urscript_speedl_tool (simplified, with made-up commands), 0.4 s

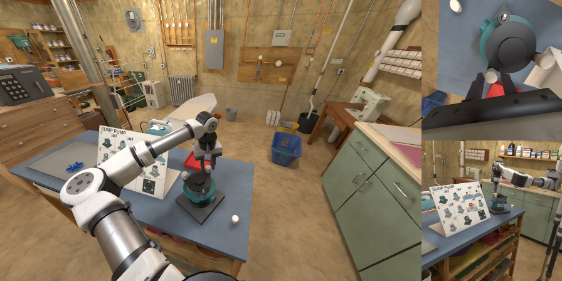R -12 455 440, 1 100 0, -96 1 -27, 35. Base. Camera 627, 0 57 82, 100 0 0

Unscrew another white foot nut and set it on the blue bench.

speedl(in_tool([0.000, 0.000, -0.001, 0.00, -0.02, 1.86]), a=5)
rq_move(212)
set_base([0.000, 0.000, 0.000])
